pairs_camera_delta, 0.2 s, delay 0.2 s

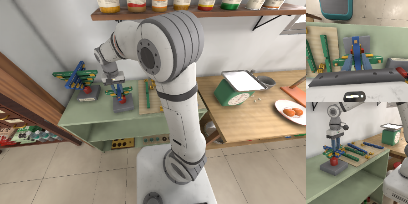R -212 -69 625, -1 62 79, -97 19 -16, 29. Base. Camera 610, 0 -62 -78

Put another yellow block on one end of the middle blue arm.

position x=+55 y=-39 z=-12 rotation rx=+0.0 ry=-5.3 rz=-6.5 grip=+13 | base forward=+0 left=+0 turn_left=+0.0
